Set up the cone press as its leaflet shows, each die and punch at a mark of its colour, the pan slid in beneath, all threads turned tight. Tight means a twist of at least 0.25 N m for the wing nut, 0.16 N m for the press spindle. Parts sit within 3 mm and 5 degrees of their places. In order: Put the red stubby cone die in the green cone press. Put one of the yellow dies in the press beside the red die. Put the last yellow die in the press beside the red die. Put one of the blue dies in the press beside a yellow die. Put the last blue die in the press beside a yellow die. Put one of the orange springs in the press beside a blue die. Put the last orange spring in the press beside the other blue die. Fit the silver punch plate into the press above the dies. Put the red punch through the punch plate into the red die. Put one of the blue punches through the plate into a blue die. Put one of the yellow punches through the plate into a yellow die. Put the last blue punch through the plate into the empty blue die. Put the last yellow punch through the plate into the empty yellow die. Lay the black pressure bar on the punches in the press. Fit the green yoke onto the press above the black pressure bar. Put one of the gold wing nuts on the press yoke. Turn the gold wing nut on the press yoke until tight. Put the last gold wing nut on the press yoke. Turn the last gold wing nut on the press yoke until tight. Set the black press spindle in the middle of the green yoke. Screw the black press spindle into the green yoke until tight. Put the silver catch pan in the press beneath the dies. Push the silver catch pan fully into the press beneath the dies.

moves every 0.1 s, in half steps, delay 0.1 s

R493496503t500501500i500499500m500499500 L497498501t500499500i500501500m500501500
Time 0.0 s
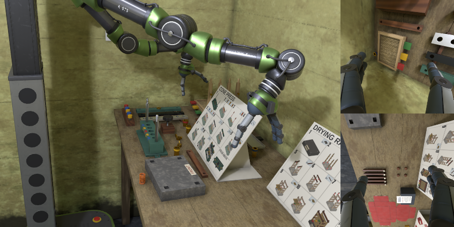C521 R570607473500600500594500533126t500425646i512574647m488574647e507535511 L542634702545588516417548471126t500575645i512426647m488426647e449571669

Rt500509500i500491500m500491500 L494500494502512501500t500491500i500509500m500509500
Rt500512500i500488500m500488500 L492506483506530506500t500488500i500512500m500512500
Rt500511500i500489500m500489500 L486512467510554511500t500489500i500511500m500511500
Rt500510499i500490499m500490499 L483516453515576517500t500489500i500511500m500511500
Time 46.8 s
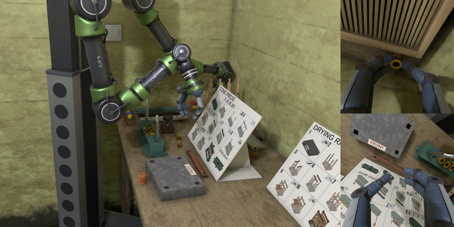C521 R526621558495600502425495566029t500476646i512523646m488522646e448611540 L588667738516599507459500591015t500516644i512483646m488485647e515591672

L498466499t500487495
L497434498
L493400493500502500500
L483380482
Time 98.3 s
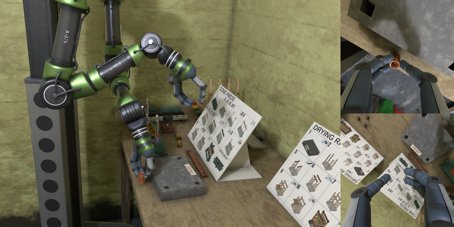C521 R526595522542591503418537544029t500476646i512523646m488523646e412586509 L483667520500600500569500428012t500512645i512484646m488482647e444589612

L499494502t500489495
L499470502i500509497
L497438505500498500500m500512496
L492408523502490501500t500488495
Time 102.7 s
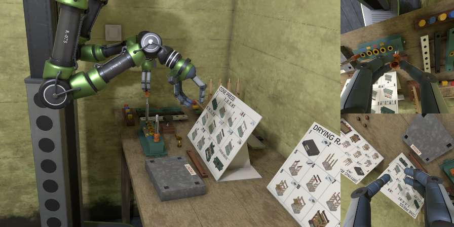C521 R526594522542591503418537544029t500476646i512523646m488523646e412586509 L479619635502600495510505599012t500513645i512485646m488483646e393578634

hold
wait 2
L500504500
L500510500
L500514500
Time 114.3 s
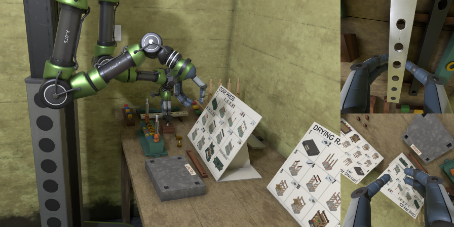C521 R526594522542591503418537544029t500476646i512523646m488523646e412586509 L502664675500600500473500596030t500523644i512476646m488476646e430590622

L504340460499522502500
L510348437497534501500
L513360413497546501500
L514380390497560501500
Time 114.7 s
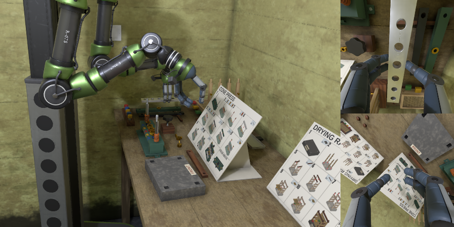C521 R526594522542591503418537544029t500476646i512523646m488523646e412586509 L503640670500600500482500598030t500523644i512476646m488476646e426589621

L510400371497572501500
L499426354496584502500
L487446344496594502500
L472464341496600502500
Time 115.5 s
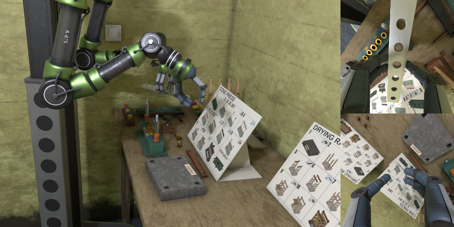C521 R526594522542591503418537544029t500476646i512523646m488523646e412586509 L500618628498600500565501576030t500523644i512476646m488476647e408584634

L424498382496596500500
L440522413497574501500
L459542445497548501500
L479542474
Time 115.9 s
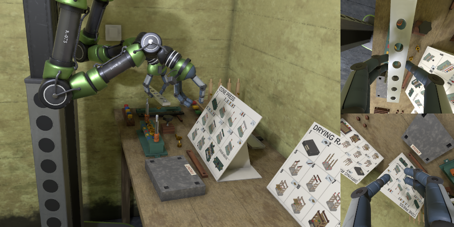C521 R526594522542591503418537544029t500476646i512523646m488523646e412586509 L489618609498600500594502535030t500523644i512476646m488476647e404580651

hold
hold
L498502496498502499500
Lt500481494i500518494m500518494
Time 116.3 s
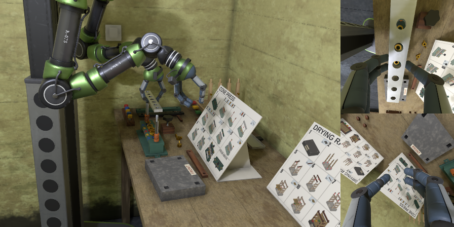C521 R526594522542591503418537544029t500476646i512523646m488523646e412586509 L487623606498600500597502525030t500523644i512476646m488476647e403578655

hold
hold
hold
hold
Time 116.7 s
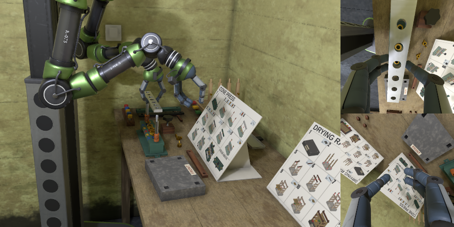C521 R526594522542591503418537544029t500476646i512523646m488523646e412586509 L487623606498600499597502524030t500524645i512476646m488476646e403578655

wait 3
L500502500
L500506500
L499510502
L499512502503500499500
L501512503
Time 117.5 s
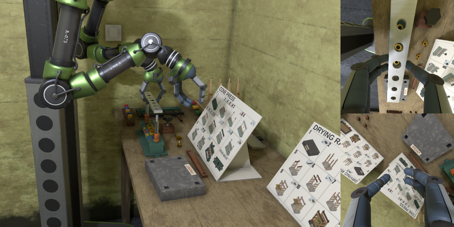C521 R526594522542591503418537544029t500476646i512523646m488523646e412586509 L487624606498600499597502524030t500524645i512477646m488476646e403578655

L502512501
L502512501
L500512500500498500500
L499512502
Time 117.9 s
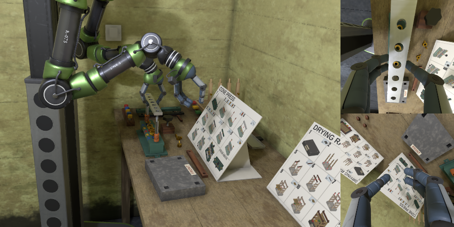C521 R526594522542591503418537544029t500476646i512523646m488523646e412586509 L487627606498600500597501524030t500524645i512477646m488476646e403578655

L497512501
L497512501
L498512499
L500512500
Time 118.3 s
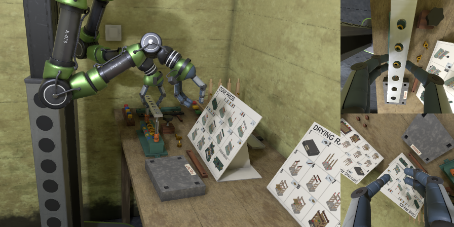C521 R526594522542591503418537544029t500476646i512523646m488523646e412586509 L487629607498600500597502525030t500524645i512477646m488476646e403578655

L500514500
L500514500
L500514500
L500512500
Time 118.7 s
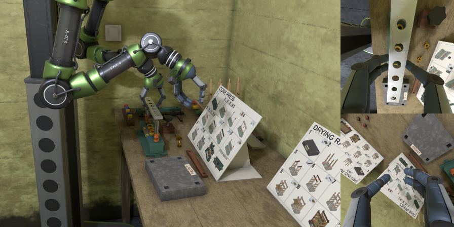C521 R526594522542591503418537544029t500476646i512523646m488523646e412586509 L487631607498600500597502525030t500524645i512477646m488476646e403578655

L498512499
L498510499
hold
hold
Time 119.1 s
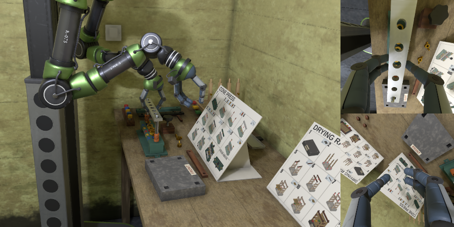C521 R526594522542591503418537544029t500476646i512523646m488523646e412586509 L487633607498600500597502525030t500524645i512477646m488476646e403578655

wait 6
L498502499
L498504499501500498500
L497506501
L499506502
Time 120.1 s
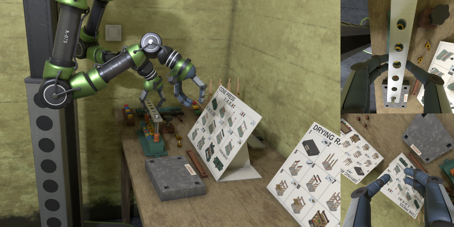C521 R526594522542591503418537544029t500476646i512523646m488523646e412586509 L487634606498600500597501525030t500524645i512477646m488476646e403578655

L499506502
hold
hold
hold
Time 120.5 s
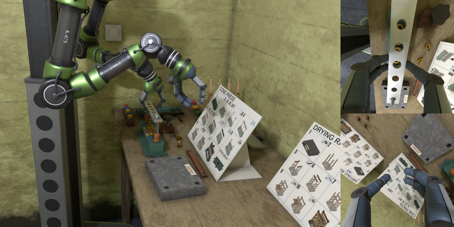C521 R526594522542591503418537544029t500476646i512523646m488523646e412586509 L487635607499600500597501525030t500524645i512477646m488476646e403578655

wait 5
L498494499502500501500
L498490499
L499488497503500502500
L500486500
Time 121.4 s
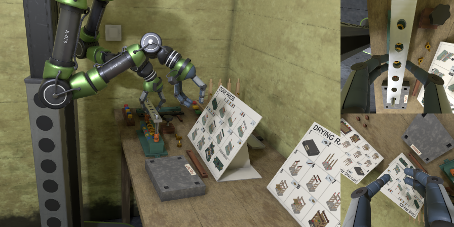C521 R526594522542591503418537544029t500476646i512523646m488523646e412586509 L487635607499600501597501525030t500524645i512477646m488477646e403578655

hold
hold
hold
hold
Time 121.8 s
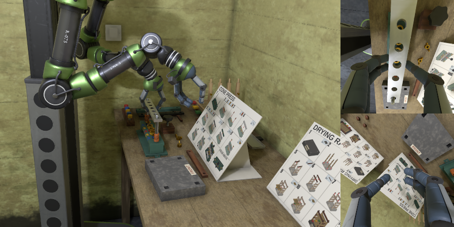C521 R526594522542591503418537544029t500476646i512523646m488523646e412586509 L487634607498600502597502525030t500524645i512477646m488477646e404578655

hold
L498500499
L498502499499500497500t500481494i500518493
L498504499498500496500
L498506499
L498506499
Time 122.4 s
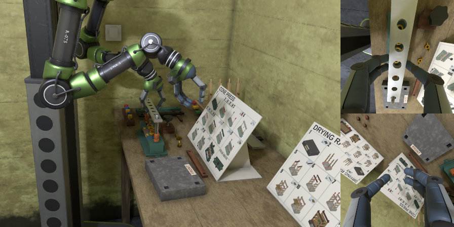C521 R526594522542591503418537544029t500476646i512523646m488523646e412586509 L487634607499600502597501525030t500524645i512477646m488477646e404578656

L498506499
L498506499
hold
hold
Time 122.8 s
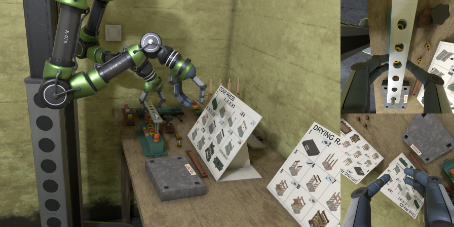C521 R526594522542591503418537544029t500476646i512523646m488523646e412586509 L487635606500600501597500525030t500524645i512477646m488477646e403578656

hold
L500498500
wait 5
L502498501
hold
hold
hold
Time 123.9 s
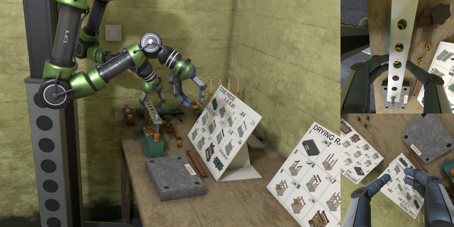C521 R526594522542591503418537544029t500476646i512523646m488523646e412586509 L487636606499600501597500525030t500524645i512477646m488477646e403578656

L502508501
L502522501
L500540500
L501554498
L502562501
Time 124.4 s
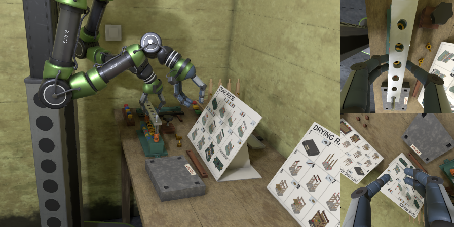C521 R526594522542591503418537544029t500476646i512523646m488523646e412586509 L487638606499600501597500525030t500524645i512477646m488477646e403578656

L503560499
L502544501
hold
hold
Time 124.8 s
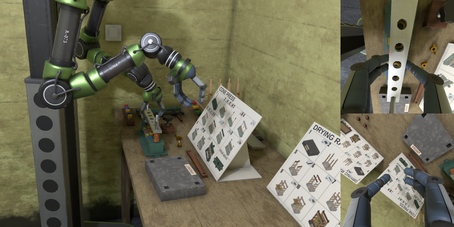C521 R526594522542591503418537544029t500476646i512523646m488523646e412586509 L487647606499600501597500525030t500524645i512477646m488477646e404578655

hold
hold
hold
L500498500
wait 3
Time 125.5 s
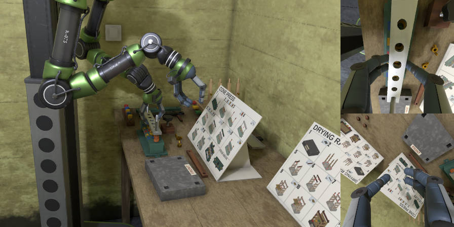C521 R526594522542591503418537544029t500476646i512523646m488523646e412586509 L487649606500600501597500525030t500524645i512477646m488477646e404578655

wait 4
L500500500t500486496i500512496m500512497
Lt500496499i500504499m500504499
L503498499t500501500i500499500m500499500
Lt500502500i500498500m500498500
Lt500503500i500497500m500497500
L500498500t500505500i500496500m500496500
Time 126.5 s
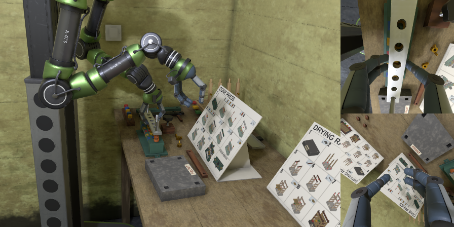C521 R526594522542591503418537544029t500476646i512523646m488523646e412586509 L487649606500600501597500525034t500526646i512474646m488474647e404578655

Lt500505500i500495500m500495500
Li500497500m500497500
hold
hold
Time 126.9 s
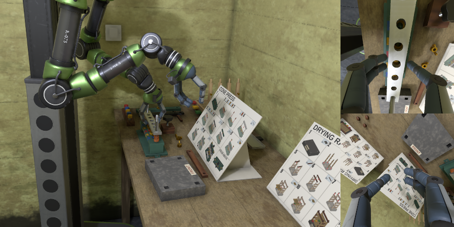C521 R526594522542591503418537544029t500476646i512523646m488523646e412586509 L487649606500600501597500525044t500531646i512470646m488470647e404578655

L498494499
L498472499
L505450508502496501500
L523440539509478504500
L545442574519458508500
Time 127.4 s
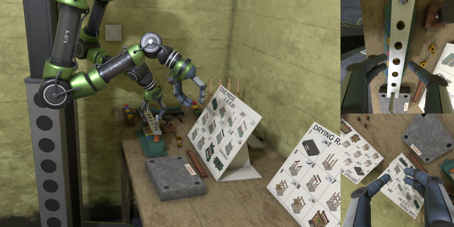C521 R526594522542591503418537544029t500476646i512523646m488523646e412586509 L487644607499600501597500526044t500531646i512470646m488470647e404578655

L563452608526438512500
L567458632528426516500
L558460650527420517500
L543458659521420519500
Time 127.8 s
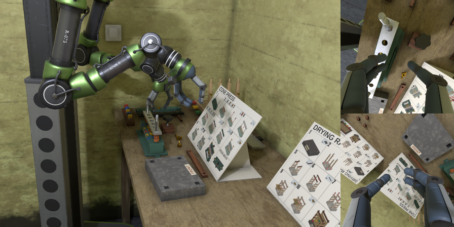C521 R526594522542591503418537544029t500476646i512523646m488523646e412586509 L496637623491599512584501555044t500531646i512470646m488470647e406582642

L518454667515422517500
L497450667509424515500
L472446668504426512500
L452446662502430508500
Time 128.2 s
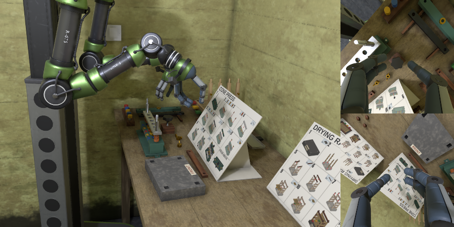C521 R526595522542591503418537544029t500476646i512523646m488523646e412586509 L500630648477597511554503584044t500531646i512470646m488470647e416587627

L433446655498434503500
L414446647497438501500
L397448636496442495500
L382452626497446491500
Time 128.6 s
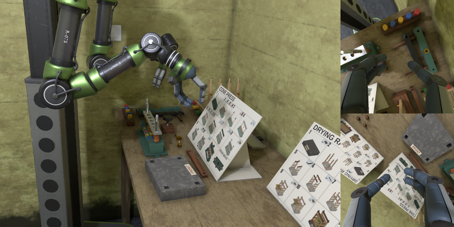C521 R526594522542591503418537544029t500476646i512523646m488523646e412586509 L490621672473596500521506598044t500531646i512470646m488470647e425589620

L368464615499448487500
L358482601502452482500
L350512581508456477500
L350544562516462472500
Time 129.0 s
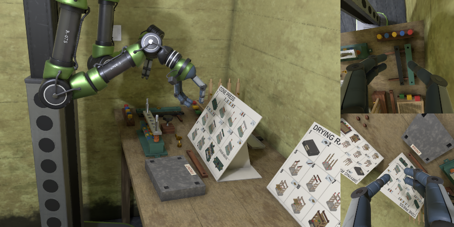C521 R526594522542591503418537544029t500476646i512523646m488523646e412586509 L471616690482598492494507600044t500531646i512470646m488470647e429589615

L367584543517470473500
L394616527517478478500
L428644515513484484500
L456654509509490489500
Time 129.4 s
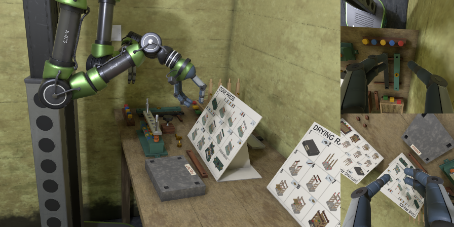C521 R526594522542591503418537544029t500476646i512523646m488523646e412586509 L451629697497600497479503598044t500531646i512470646m488470647e431587602

L476640504
L488614500
L497572498
L498538499
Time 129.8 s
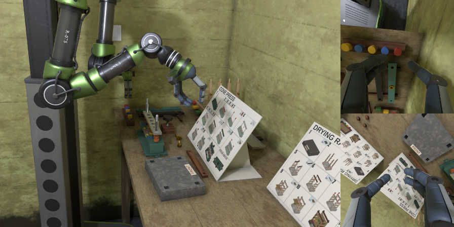C521 R526594522542591503418537544029t500476646i512523646m488523646e412586509 L448650698500600499476501597044t500531646i512470646m488470647e433586598

hold
L498504499
hold
hold
hold
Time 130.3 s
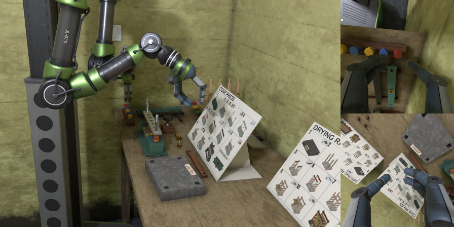C521 R526594522542591503418537544029t500476646i512523646m488523646e412586509 L447653698500600500476500597044t500531646i512470646m488470647e433586598

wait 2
L494522501t500495500i500505500m500505500
L491546503
L491560503t500495500m500505500
L493560503t500499500i500501500m500501500
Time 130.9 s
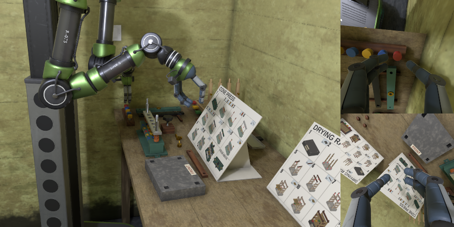C521 R526594522542591503418537544029t500476646i512523646m488523646e412586509 L447657699500600500476500597037t500527646i512474646m488473647e434586598

L497544501502500501500t500493498i500504499m500505499
Lt500498500i500502500m500502500
Lt500494499i500504500m500505499
Lt500490497i500508498m500508498
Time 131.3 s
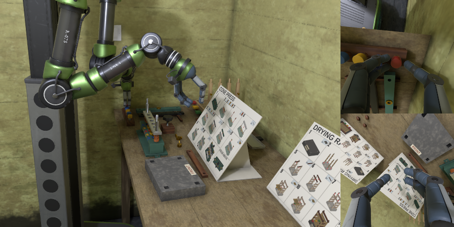C521 R526594522542591503418537544029t500476646i512523646m488523646e412586509 L446663699500600500476500597029t500523645i512477646m488477646e434586600

Lt500502501i500499501m500499501
Lm500497501
Lt500507502
hold
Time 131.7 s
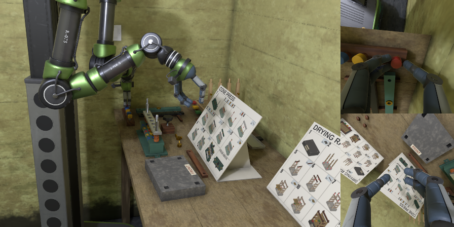C521 R526594522542591503418537544029t500476646i512523646m488523646e412586509 L446663699500600500476500597027t500523645i512478646m488479646e434586600

Lt500495500i500503500m500503500
Lt500495500i500504500m500504500
Lt500495500i500505500m500504500
Lt500495500i500504500m500504500
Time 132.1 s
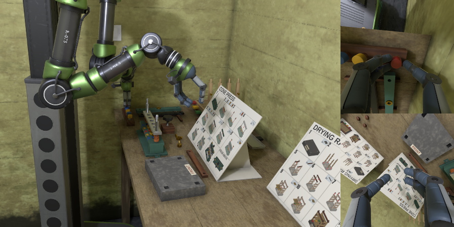C521 R526594522542591503418537544029t500476646i512523646m488523646e412586509 L446663699500600500476500597022t500520646i512481646m488481646e434586600

Lt500495500i500504500m500504500
Lt500495500i500505500m500504500
Lt500499499i500501500m500501500
Lt500493497i500505498m500505498
Lt500487494i500509496m500509496
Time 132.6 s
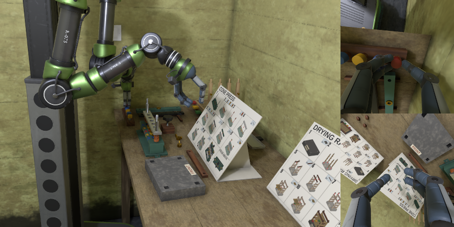C521 R526594522542591503418537544029t500476646i512523646m488523646e412586509 L446663699500600500476500597017t500518646i512483647m488483647e434586600

Lt500483493i500512495m500512495
Lt500485494
hold
Li500512496m500512496
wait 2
L500476500
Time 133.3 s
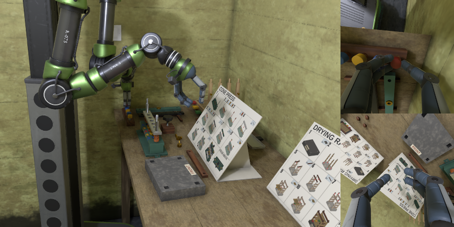C521 R526594522542591503418537544029t500476646i512523646m488523646e412586509 L446663699500600500476500597014t500515645i512484646m488484646e434586600

L500450500
L502420501
L508398498497502501500
L535382494492512502500
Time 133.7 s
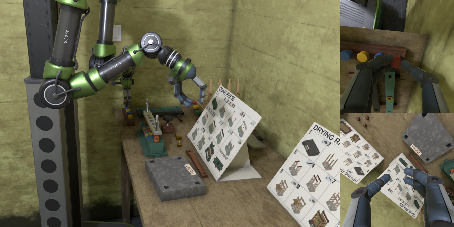C521 R526594522542591503418537544029t500476646i512523646m488523646e412586509 L447656699500600501476499597014t500515645i512484646m488484646e434586598

L566382490485524505500
L607414486477538506500
L638454478470550509500
L655486460468558513500
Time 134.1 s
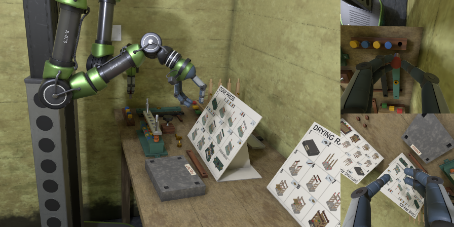C521 R526594522542591503418537544029t500476646i512523646m488523646e412586509 L455641698498600495485505599014t500515645i512484646m488484646e431586601

L656502439471562515500
L643498409477562516500
L624486385485562519500
L600470364492558519500
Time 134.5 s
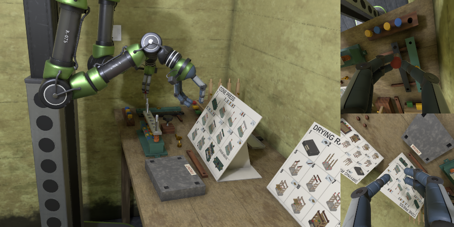C521 R526594523542591503418537544029t500476646i512523646m488523646e412586509 L478639690486597483515519597014t500515645i512484646m488484646e430589614

L580454351499554516500
L557440346503548509500
L537428343508540503500
L519420346509534497500
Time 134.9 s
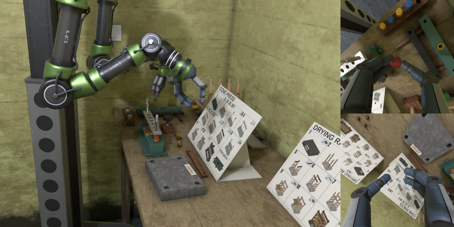C521 R526595522542591503418537544029t500476646i512523646m488523646e412586509 L492633668472595488541523588014t500515645i512484646m488484646e425589618

L505412348510528492500
L494408351509520487500
L486406353505514482500
L476416349501506477500
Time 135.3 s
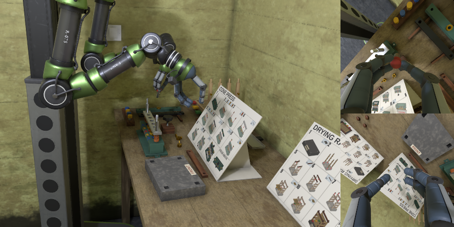C521 R526594522542591503418537544029t500476646i512523646m488523646e412586509 L494620645473596499556516581014t500515645i512484646m488484646e417587624

L470434347499502473500
L465480351495496471500
L465530363492494471500
L470586395493494478500
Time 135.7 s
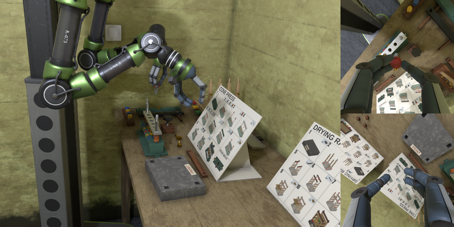C521 R526594522542591503418537544029t500476646i512523646m488523646e412586509 L491609622487599501560507580014t500515645i512484646m488484646e414586637

L479622429495496485500i500513495m500512495
L487626461495498492500
L493610481
L495574492
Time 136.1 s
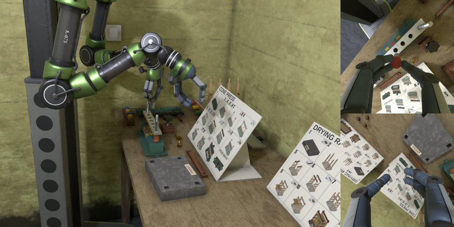C521 R526594522542591503418537544029t500476646i512523646m488523646e412586509 L488624608497600499558503581014t500515645i512484646m488485646e413584647

hold
hold
hold
hold
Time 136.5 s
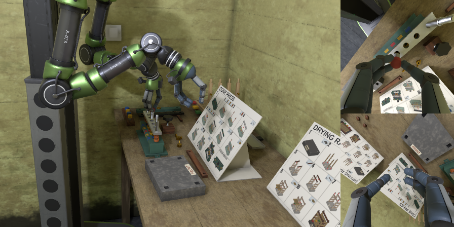C521 R526594522542591503418537544029t500476646i512523646m488523646e412586509 L487633607497600497558504581013t500515645i512484646m488485646e412583649

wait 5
L500502500
L499506502
L499510502
L499512502500502500500
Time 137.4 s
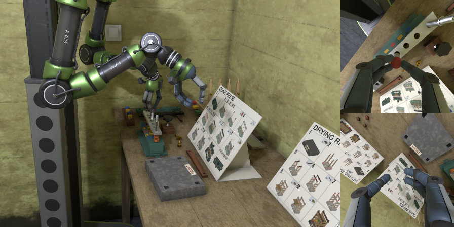C521 R526594522542591503418537544029t500476646i512523646m488523646e412586509 L487634607497600497558504581013t500515645i512484646m488485646e412583649

L499512502t500487495
L499514502
L500514500
L498514499
